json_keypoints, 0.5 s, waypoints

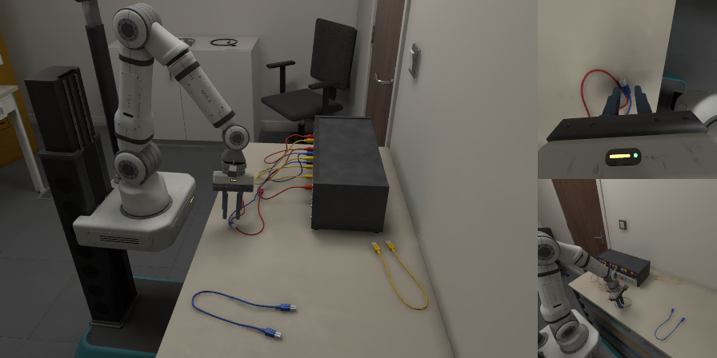R 368 -106 44, -4 -32 -95, -96 -25 12, 25. Base. Camera 629 -1067 745, -13 85 -51, 99 15 -1
{"arm": {"points": [372.7, -68.4, 157.4, 390.2, -100.8, 41.0, 346.5, -112.2, 46.5]}, "base": [0.0, 0.0, 0.000]}

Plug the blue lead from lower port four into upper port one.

{"arm": {"points": [377.2, -67.1, 134.9, 390.9, -102.1, 18.7, 347.1, -112.1, 25.5]}}
